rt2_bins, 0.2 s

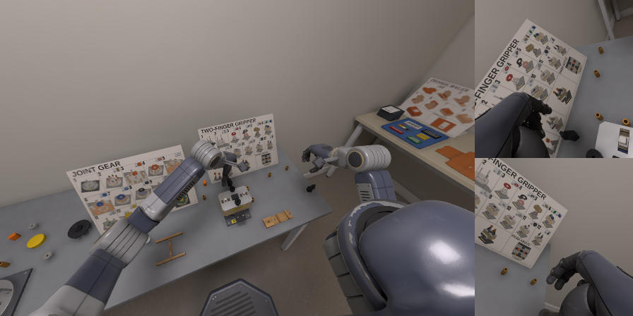R 405 -443 252, 17 -2 -99, 97 -17 17, 35, tips 15 22 124, 24 72 126, 6 72 125, -10 40 66, -21 39 60. L 513 -143 201, 0 0 -100, -74 67 0, 70, tips 15 12 123, 16 -103 125, 6 -44 74, -10 -40 66, -22 -39 60. Base. Head -20 46. Camera 109 -30 726, 65 -24 -72, -34 -94 0

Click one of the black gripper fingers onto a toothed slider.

0 128 128 128 128 128 128 160 128 128 128 128 128 128 128 128 128 128 128 128 128 128 128 137 127 118 127 129 133 116 128 114 130 127 140 130 128 128 128 128 128 128 128 128 128 128 128 128 128 128
